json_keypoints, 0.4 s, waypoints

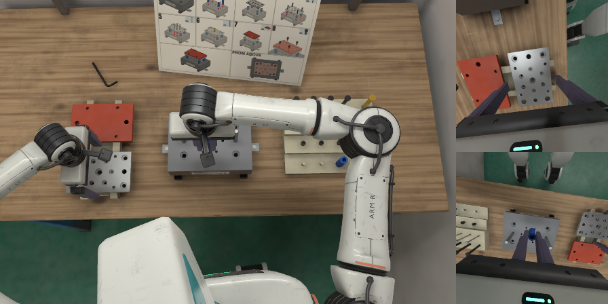R 433 -29 185, -1 0 -100, 10 100 0, 19. L 434 269 65, 0 0 -100, -100 10 0, 128. Base. Camera 178 -46 1104, 25 -3 -97, -12 -99 1
{"right": {"points": [433.7, -28.8, 304.5, 431.0, -48.8, 184.6, 434.9, -9.8, 184.4]}, "left": {"points": [434.2, 268.2, 185.2, 360.0, 275.8, 65.5, 507.4, 261.7, 64.8]}, "base": [0.0, 0.0, 0.000]}

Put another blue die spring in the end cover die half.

{"right": {"points": [441.8, 32.7, 268.1, 440.1, 14.9, 148.1, 443.6, 51.0, 148.2]}, "left": {"points": [434.2, 268.4, 185.1, 360.0, 275.9, 65.5, 507.3, 261.8, 64.8]}}
